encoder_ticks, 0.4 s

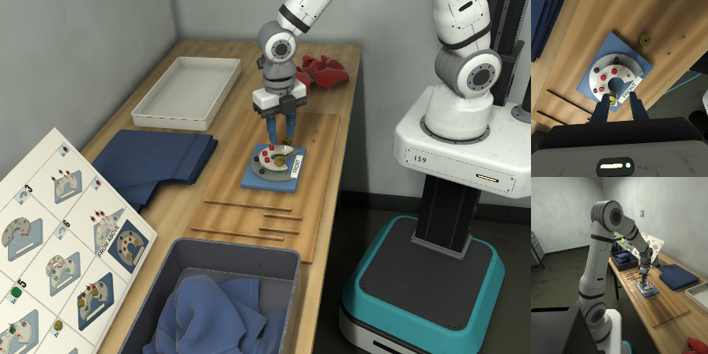R joints 45 18 119 0 43 74, 368 -313 113, 0 0 -100, -88 48 0, 35. Torso joints 445. Base. Camera 1149 189 721, -64 -46 -62, -54 84 -6
2565,2257,3403,2045,2534,2885,35,445,0,0,2048

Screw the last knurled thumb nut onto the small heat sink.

2638,2248,3443,2044,2504,2314,35,445,0,0,2048
